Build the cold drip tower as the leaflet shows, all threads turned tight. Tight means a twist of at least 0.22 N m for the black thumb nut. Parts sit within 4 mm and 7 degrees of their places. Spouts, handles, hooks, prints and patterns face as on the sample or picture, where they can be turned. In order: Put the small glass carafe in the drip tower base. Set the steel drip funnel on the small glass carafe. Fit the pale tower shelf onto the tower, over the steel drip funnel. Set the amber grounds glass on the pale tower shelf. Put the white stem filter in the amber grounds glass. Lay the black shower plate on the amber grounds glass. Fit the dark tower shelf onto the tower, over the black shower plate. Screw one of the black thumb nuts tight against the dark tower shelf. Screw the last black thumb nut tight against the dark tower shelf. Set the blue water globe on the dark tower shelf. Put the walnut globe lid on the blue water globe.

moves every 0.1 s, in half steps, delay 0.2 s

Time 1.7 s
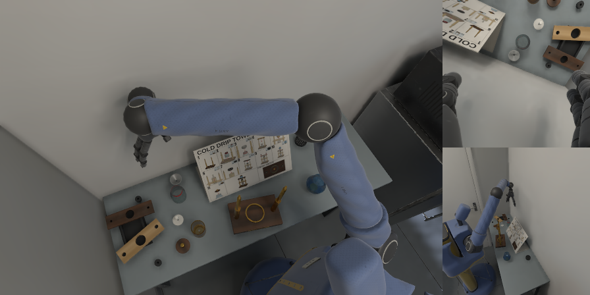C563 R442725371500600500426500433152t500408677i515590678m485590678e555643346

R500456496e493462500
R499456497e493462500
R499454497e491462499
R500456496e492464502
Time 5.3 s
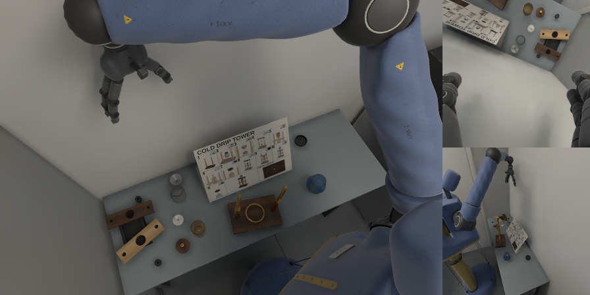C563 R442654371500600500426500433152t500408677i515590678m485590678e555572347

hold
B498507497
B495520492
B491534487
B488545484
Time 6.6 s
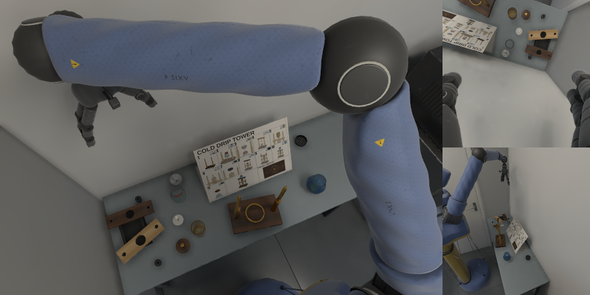C563 R431654350500600500419500442152t500408677i515590678m485590678e540572312

hold
hold
hold
hold
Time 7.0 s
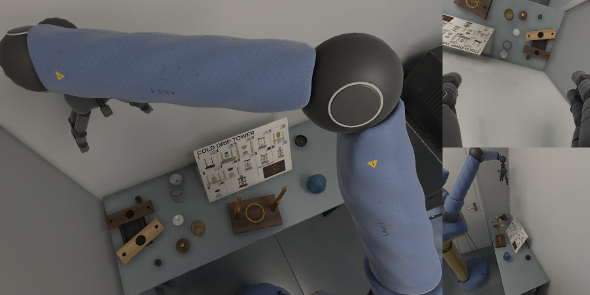C563 R430654348500600500418500443152t500408677i515590678m485590678e539572310

hold
hold
hold
hold
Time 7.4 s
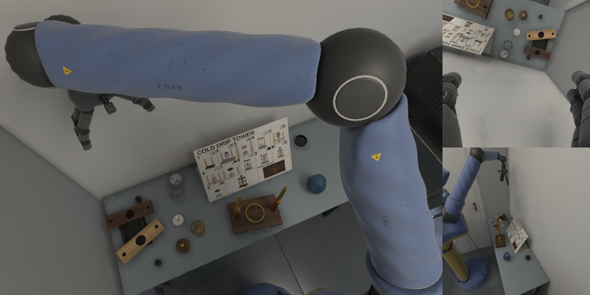C563 R431654348500600500418500443152t500408677i515590678m485590678e539572310

hold
R504518498t500503500i500497500m500497500
R504542498t500512500i500489500m500489500
R506570502i500488500m500488500
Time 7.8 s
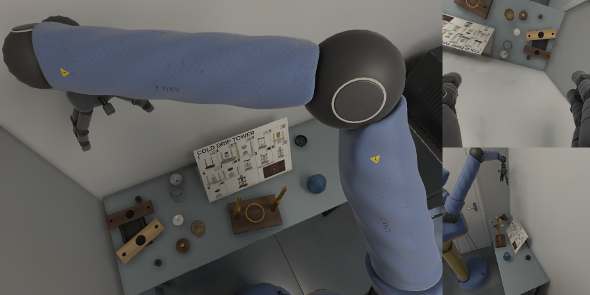C563 R431655349500600500418500443152t500408677i515590678m485590678e540573312

R508592503t500510499i500489499m500489499
R508604503t500508499i500490499m500490499e511544569
R508604503t500507500i500489500m500489500e507544564
R511604502t500506500i500488500m500488500e505548563
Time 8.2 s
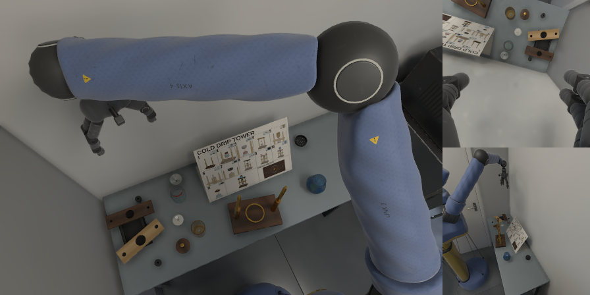C563 R432672350501600500418500443131t500422677i515576678m485576678e543580325

R509602501499498502500t500506500i500488500m500488500e504552562
R511604502t500507500i500488500m500488500e500554557
R510606504t500508500i500488500m500488500
R510606504502500501500t500509500i500488500m500488500
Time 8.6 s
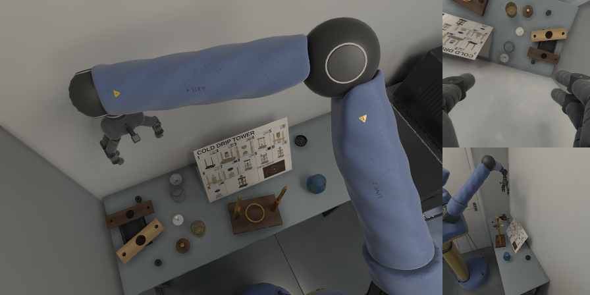C563 R434695351500600499418500442109t500430677i515561678m485561678e544589337

R510606504t500509500i500488500m500488500
R510604504t500509500i500495500m500495500e490556541
R510604504500498500500t500509500i500495500m500495500e488556537
R510602504t500509500i500496500m500496500e486558536
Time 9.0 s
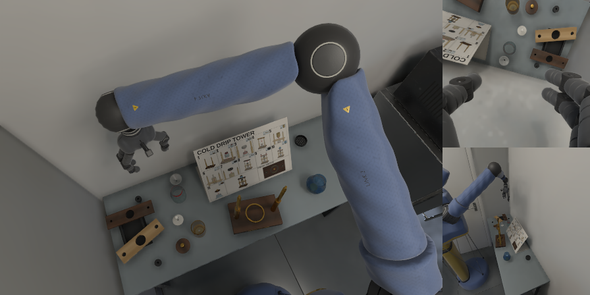C563 R437718353500600500418500442084t500441677i515547678m485547678e543601347

R510606504t500511500e486564536
R510606504t500507499i500494499m500494499e487564535
R510606504t500502500i500499500m500499500e486566534
R510602504t500505500i500496500m500496500e485566531
